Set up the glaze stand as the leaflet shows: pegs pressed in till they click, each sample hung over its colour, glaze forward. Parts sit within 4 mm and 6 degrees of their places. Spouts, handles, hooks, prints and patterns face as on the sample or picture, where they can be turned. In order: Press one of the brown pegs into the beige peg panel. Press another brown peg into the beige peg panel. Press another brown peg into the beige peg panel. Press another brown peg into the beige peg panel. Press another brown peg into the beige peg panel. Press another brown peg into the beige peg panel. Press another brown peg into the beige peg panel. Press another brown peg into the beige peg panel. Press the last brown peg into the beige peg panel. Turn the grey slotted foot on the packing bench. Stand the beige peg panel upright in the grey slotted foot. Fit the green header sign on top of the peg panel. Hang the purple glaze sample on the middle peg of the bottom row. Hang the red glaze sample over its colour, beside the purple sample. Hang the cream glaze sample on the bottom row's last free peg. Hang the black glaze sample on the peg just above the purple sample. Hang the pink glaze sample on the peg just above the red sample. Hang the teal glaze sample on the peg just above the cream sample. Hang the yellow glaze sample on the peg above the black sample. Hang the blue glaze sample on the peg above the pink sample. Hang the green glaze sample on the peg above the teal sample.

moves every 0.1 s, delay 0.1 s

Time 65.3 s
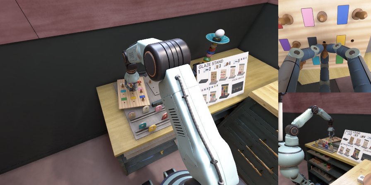C548 R487651392500600499458499409007t500489646i510506646m490506646e518547322

hold
hold
R501504501501500500500
R502508502
R501508501
R499507501501500500500
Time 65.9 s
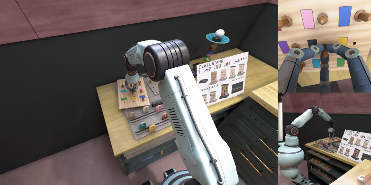C548 R488654392500600500458500409007t500489646i510506646m490506646e518548323

R497506500
R497505499
R497504500
R498504500i495495497
R499503500
